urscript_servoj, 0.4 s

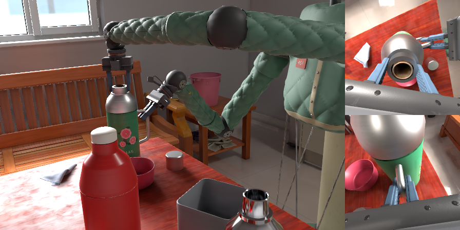R joints 15 29 -8 129 -158 85 20, 734 -300 167, 78 8 -62, 10 -100 0, 13. L joints 101 -4 -98 66 -77 87 -46, 820 -293 297, 0 0 -100, -90 43 0, 59. Torso joints 620. Base. Camera 1090 975 573, -34 -89 -29, -93 37 -4
servoj([0.2661, 0.5135, -0.1408, 2.2573, -2.7609, 1.4859, 0.3492]) # right
rq_move(224) # right
servoj([1.7690, -0.0744, -1.7023, 1.1512, -1.3358, 1.5104, -0.8055]) # left
rq_move(119) # left
set_torso([0.620])
set_base([0.000, 0.000, 0.0000])

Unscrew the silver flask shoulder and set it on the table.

servoj([0.2670, 0.5134, -0.1409, 2.2575, -2.7617, 1.4870, 0.3499]) # right
rq_move(255) # right
servoj([1.8132, -0.0816, -1.7680, 1.1522, -1.2700, 1.4701, 0.0786]) # left
rq_move(142) # left
set_torso([0.619])
set_base([0.000, 0.000, 0.0002])
